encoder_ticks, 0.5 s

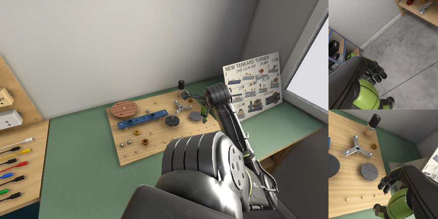R joints -34 21 83 126 27 -97 27, 60 -631 114, -2 -2 -100, 14 -99 1, 30, tips 14 24 124, 24 70 126, 7 69 125, -10 40 66, -22 39 60. L joints -47 58 92 132 68 -109 41, 221 533 284, 1 0 -100, -71 -71 -1, 41, tips 15 -19 124, 21 -75 125, 4 -75 125, -13 -75 121, -28 -76 109. Torso joints 466. Base. Head -70 40. Camera 47 -79 595, 26 -72 -64, -94 -34 0
1658,2284,2989,3478,2357,941,2356,30,14,24,124,24,70,126,7,69,125,-10,40,66,-22,39,60,1508,2713,3100,3546,2818,811,2514,41,15,-19,124,21,-75,125,4,-75,125,-13,-75,121,-28,-76,109,466,0,0,2048,1253,2503

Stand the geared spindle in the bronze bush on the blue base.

1738,2437,2817,3426,2377,940,2378,30,15,25,124,24,70,126,7,69,125,-10,40,66,-21,39,60,1509,2712,3101,3546,2819,810,2513,40,15,-19,124,21,-75,125,4,-75,125,-12,-75,121,-28,-77,109,466,0,0,2048,1253,2503
